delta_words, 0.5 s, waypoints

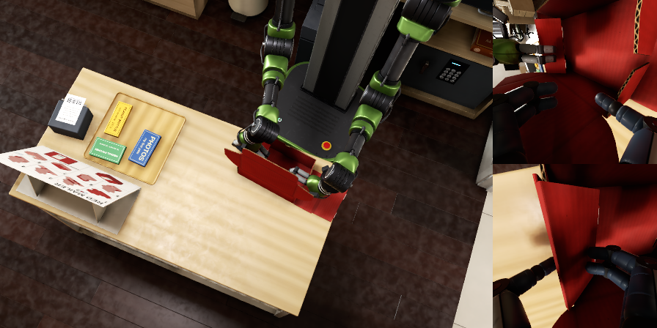R 45 1731 621, 11 97 -20, 87 -19 -46, 35, tips 0 -30 129, 12 24 129, -12 21 129. L 179 1676 508, -74 59 32, 46 79 -41, 50, tips 0 37 131, 12 -30 130, -12 -30 130. Base. Camera 2548, 1 95 32, 100 -1 0

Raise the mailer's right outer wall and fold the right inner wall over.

R left 7 up 11 away 7 tipnear 10 ccw 2 tipright 19 close 7t500503499i500496500m500495501 L left 4 down 18 away 4 tipaway 3 tipleft 2 open 3t500504501i500500500m500500500
